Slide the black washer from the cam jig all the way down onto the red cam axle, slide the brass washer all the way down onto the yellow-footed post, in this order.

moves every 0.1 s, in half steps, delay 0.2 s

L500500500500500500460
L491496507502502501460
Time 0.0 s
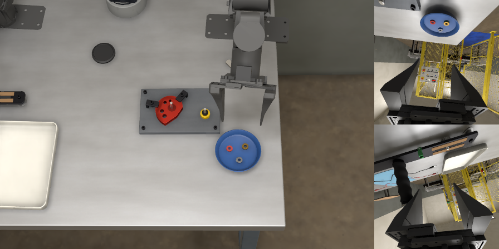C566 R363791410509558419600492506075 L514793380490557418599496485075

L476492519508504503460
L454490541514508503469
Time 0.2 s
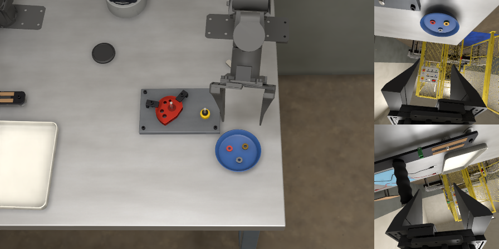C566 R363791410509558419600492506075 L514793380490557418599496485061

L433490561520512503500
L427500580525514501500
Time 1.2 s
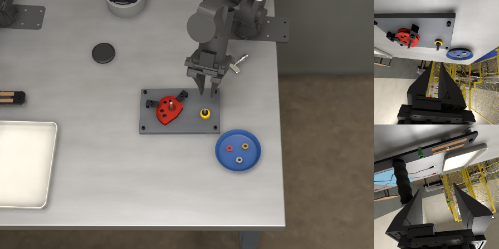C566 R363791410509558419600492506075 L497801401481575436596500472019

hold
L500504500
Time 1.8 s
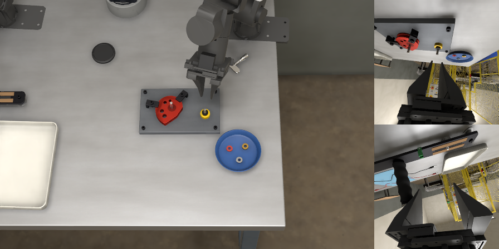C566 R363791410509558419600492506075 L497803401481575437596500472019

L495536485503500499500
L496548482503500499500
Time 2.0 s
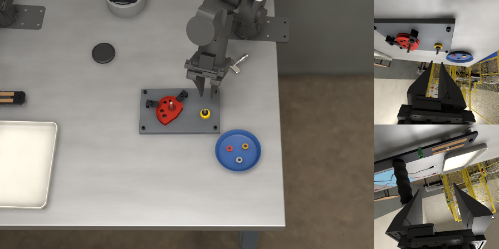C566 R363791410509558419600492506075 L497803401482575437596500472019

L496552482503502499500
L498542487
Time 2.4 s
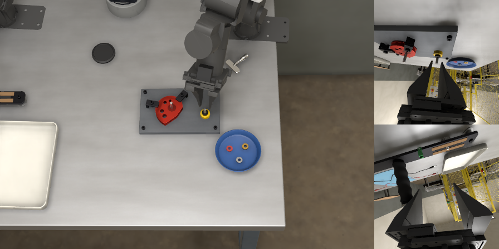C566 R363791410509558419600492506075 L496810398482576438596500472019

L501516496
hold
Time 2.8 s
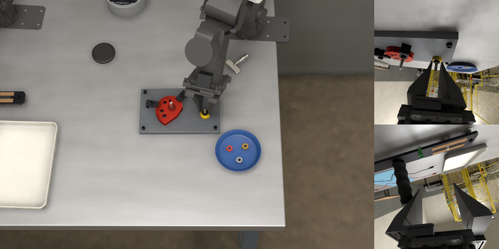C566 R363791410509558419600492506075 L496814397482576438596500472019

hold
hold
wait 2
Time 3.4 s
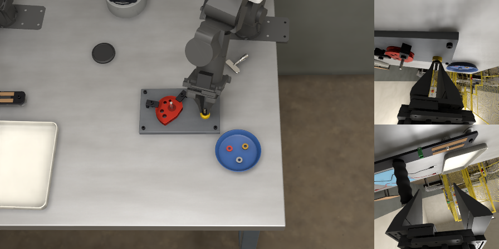C566 R363791410509558419600492506075 L496814397482576438596500472012

hold
L503488499
L501470498
L501458498500502500500
L501452498498506499500
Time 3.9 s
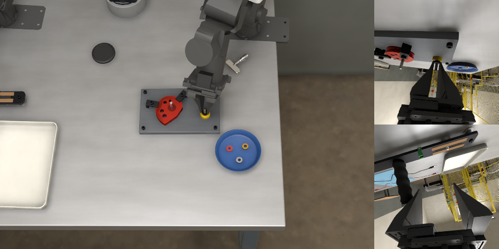C566 R363791410509558419600492506075 L496813397481576438596500472012

L496446501497514501500
L487442502498524499500
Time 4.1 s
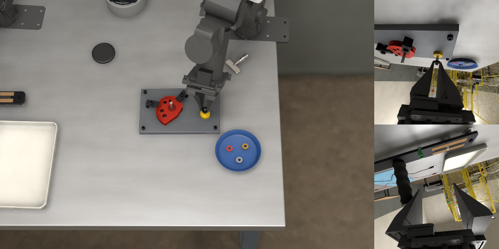C566 R363791410509558419600492506075 L496809397481576438596500471012

L468456506500534500500
L452474510500538500500
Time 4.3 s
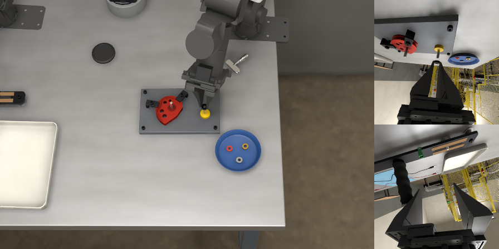C566 R363791410509558419600492506075 L495805397478576439594500467012

L440490513500540500500
L437498516500538500500
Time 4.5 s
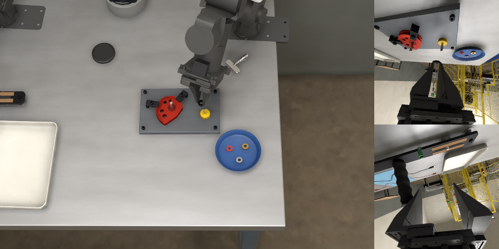C566 R363791410509558419600492506075 L492801397472576441591500458012

L443502511499530502500
L453504507499522502500
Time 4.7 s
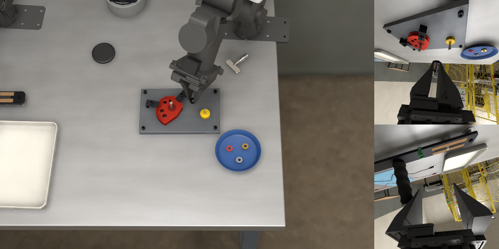C566 R363791410509558419600492506075 L487801398466576445585500447012

L466508505
L475514504500506500500
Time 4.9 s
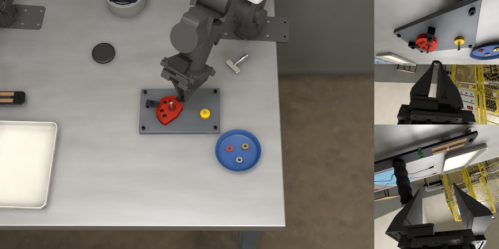C566 R363791410509558419600492506075 L483802400461576448580500440012

L482516504
L488518504
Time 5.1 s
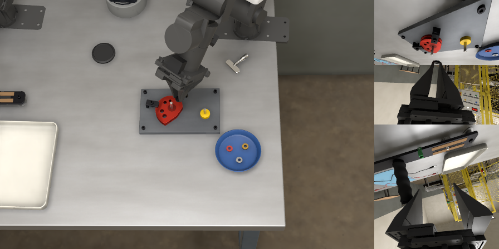C566 R363791410509558419600492506075 L480802400459576449578500438012

L492516504
L495512502
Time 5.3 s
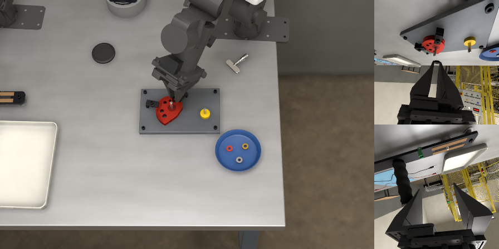C566 R363791410509558419600492506075 L479804400459576449578500437012

hold
hold
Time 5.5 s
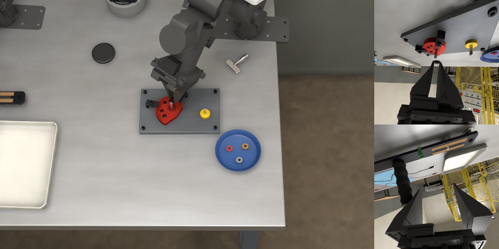C566 R363791410509558419600492506075 L478805401459576450578501437012

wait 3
L496504501
L494506500
L494510500
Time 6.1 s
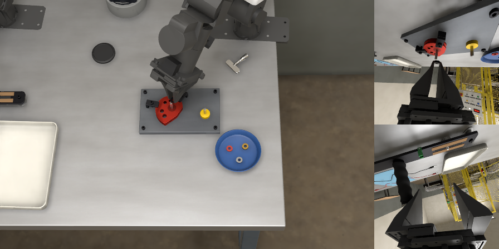C566 R363791410509558419600492506075 L478805401459576450578501437012

L496510499
L498510499
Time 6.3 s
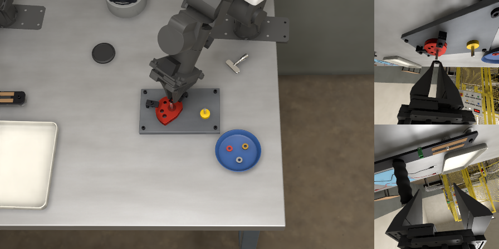C566 R363791410509558419600492506075 L477805401459576450578500437012

L499510497
L500508500
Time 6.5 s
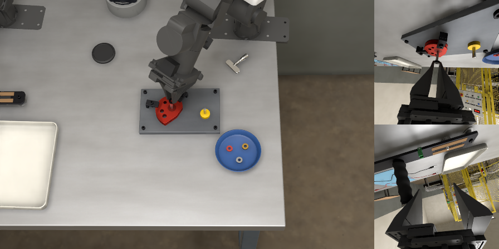C566 R363791410509558419600492506075 L477806401459576450578501437012

L501508503498500499500
L504508506
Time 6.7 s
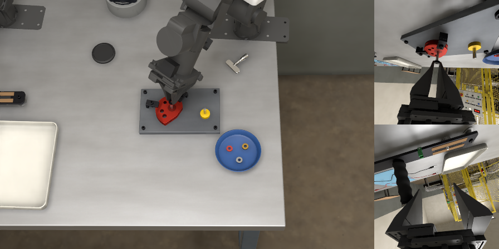C566 R363791410509558419600492506075 L477806400459576449578501437012

L507510511
L509514512503500499500
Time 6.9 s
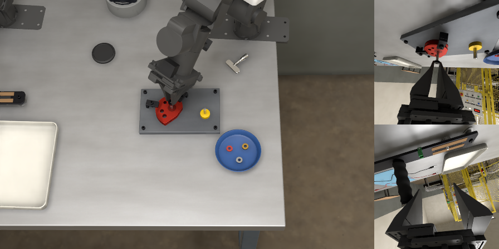C566 R363791410509558419600492506075 L477807400458575449578500437012

L509518512
hold
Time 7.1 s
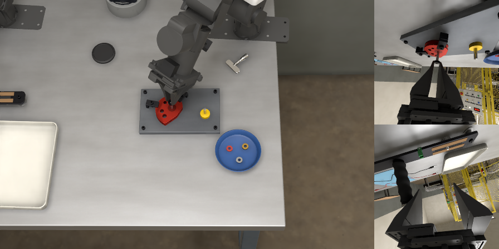C566 R363791410509558419600492506075 L477807400458574448578500437012

L508514513506500496500
hold
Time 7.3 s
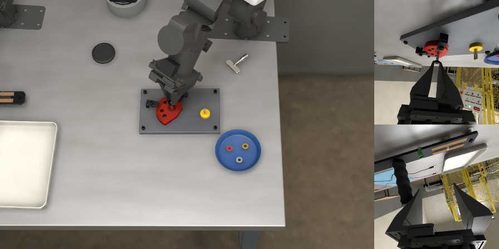C566 R363791410509558419600492506075 L477807400458574448578500437012

hold
L509516512
L507520511
L506524508
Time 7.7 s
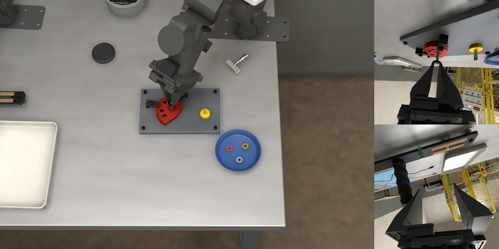C566 R363791410509558419600492506075 L477807400458574448578500437012

L504526506
L504526506
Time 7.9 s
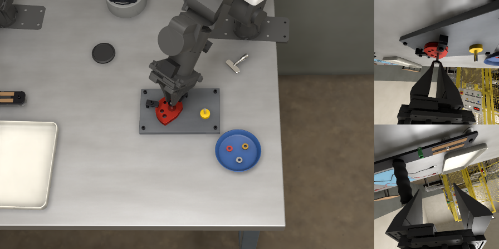C566 R363791410509558419600492506075 L477808400458574448578500437012

L501522504
L501520503
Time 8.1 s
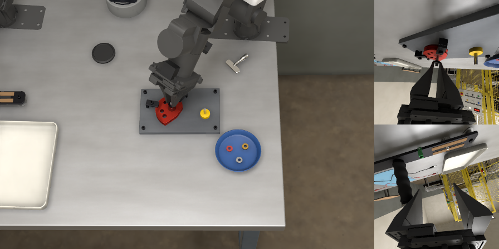C566 R363791410509558419600492506075 L477810400458575448578500437012

L502518501
L501516503503500499510
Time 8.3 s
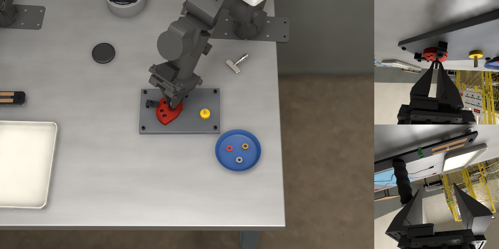C566 R363791410509558419600492506075 L477811400459575449578500437012

L501510503503500499509
hold
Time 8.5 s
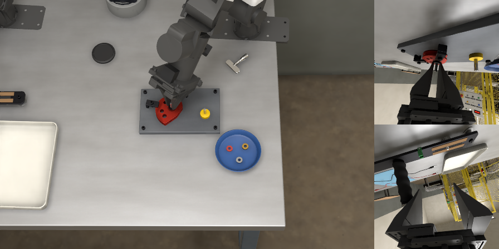C566 R363791410509558419600492506075 L477813400459576449578500437013

hold
hold
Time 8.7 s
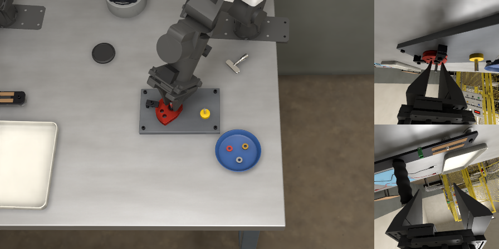C566 R363791410509558419600492506075 L477813400459575449578500437021

hold
L503486503501500498500
L504462499500500500500
L518436492500492500500
L531426484497484501500
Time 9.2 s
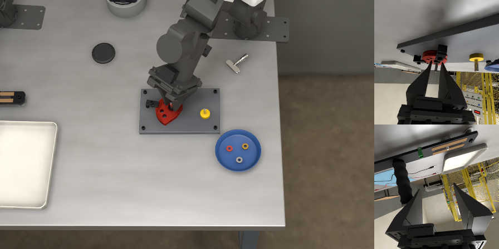C566 R363791410509558419600492506075 L477812400459576449578500437021

L559448479499474502500
L581480476500468500500
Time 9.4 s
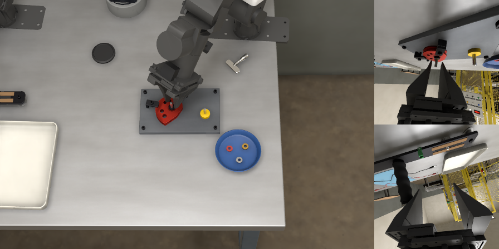C566 R363791410509558419600492506075 L478808400460576449579500438021

L593496472500460500500
L591496465497458501500
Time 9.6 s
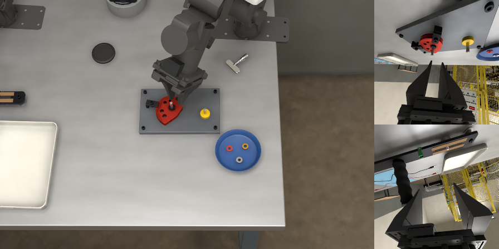C566 R363791410509558419600492506075 L483802398464576445584500445021

L591502467500456500500
L587508470503458499500
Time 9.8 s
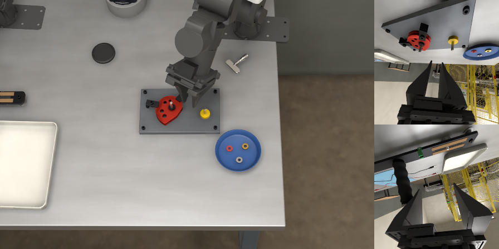C566 R363791410509558419600492506075 L489802395469576442588500453021

L589510470503458499500
L587508470500462500500
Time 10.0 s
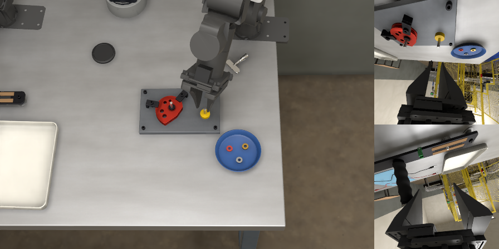C566 R363791410509558419600492506075 L497802392476575438593500464021

L579510469497468501500
L568512471497474501500
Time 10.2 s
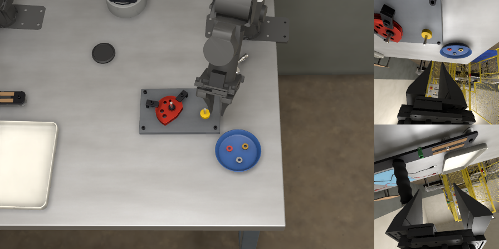C566 R363791410509558419600492506075 L504802390484575436597500476021

L549522475500482500500
L533530480
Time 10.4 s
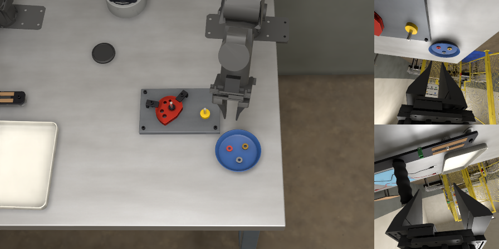C566 R363791410509558419600492506075 L511803387491575434599500486021

L516534485503496499500
L507530486502498501500
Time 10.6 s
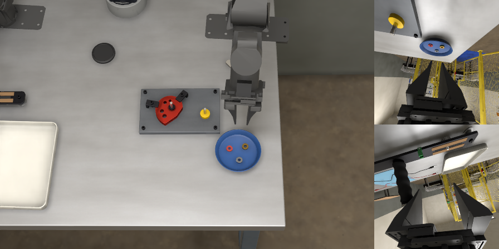C566 R363791410509558419600492506075 L516804384495574433600500492021

L502522488
L501516490
